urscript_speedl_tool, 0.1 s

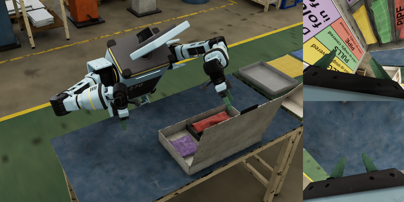R -158 1096 1240, 0 100 0, 30 0 -95, 51. L 390 980 1266, 47 82 -34, 25 24 94, 103. Base. Camera 1272, -1 61 80, 100 1 0

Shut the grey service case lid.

speedl(in_tool([0.000, 0.000, 0.000, 0.00, 0.00, 0.00]), a=5) # right
rq_move(137) # right
speedl(in_tool([-0.028, -0.048, -0.076, 0.23, -0.24, 0.47]), a=5) # left
rq_move(15) # left
set_base([0.000, 0.000, 0.00])
